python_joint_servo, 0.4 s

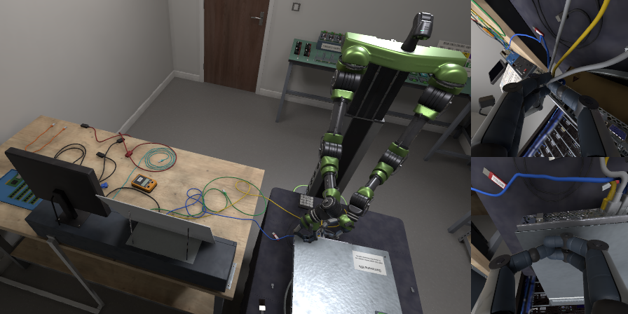R joints -2 37 57 -40 -81 -83, 741 -263 934, 26 3 -96, -5 100 1, 0, tips 0 -2 126, 12 1 126, -12 2 129. L joints -30 19 67 -14 -40 -58, 655 -162 915, 45 -80 -41, 57 60 -56, 0, tips 0 6 145, 12 -5 146, -12 -4 146. Torso joints 704. Base. Camera 1466 -523 2107, -70 -11 -70, -24 97 8
right.servo_j([-0.039, 0.637, 0.997, -0.693, -1.408, -1.446])
right.gripper.move(0.000)
right.move_thumb(0.000, -0.002, 0.126)
right.move_index(0.012, 0.001, 0.126)
right.move_middle(-0.012, 0.002, 0.129)
left.servo_j([-0.520, 0.336, 1.174, -0.251, -0.700, -1.005])
left.gripper.move(0.000)
left.move_thumb(0.000, 0.006, 0.145)
left.move_index(0.012, -0.005, 0.146)
left.move_middle(-0.012, -0.004, 0.146)
torso.move(0.704)
base.move(0.000, 0.000, 0.000)

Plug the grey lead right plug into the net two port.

right.servo_j([-0.039, 0.631, 0.990, -0.694, -1.400, -1.438])
right.move_thumb(0.000, 0.003, 0.123)
right.move_index(0.012, -0.002, 0.127)
right.move_middle(-0.012, -0.002, 0.126)
left.servo_j([-0.512, 0.356, 1.144, -0.246, -0.691, -1.011])
left.move_thumb(0.000, -0.015, 0.133)
left.move_index(0.012, 0.012, 0.138)
left.move_middle(-0.012, 0.013, 0.138)
